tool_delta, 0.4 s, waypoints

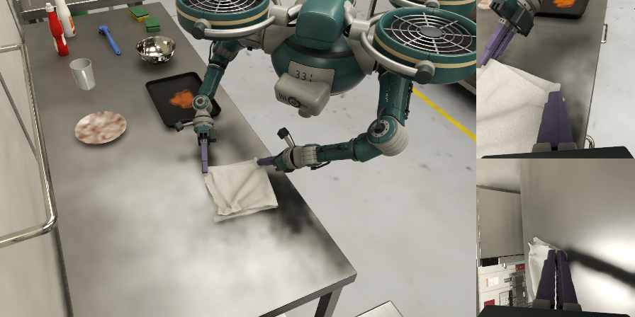R -94 959 924, 7 44 -90, -2 90 44, 2. L 88 958 961, -57 64 52, 68 1 74, 0. Camera 977, 1 70 71, 100 -1 0

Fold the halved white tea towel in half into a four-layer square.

R500501500499501499498 L514500486500500500501
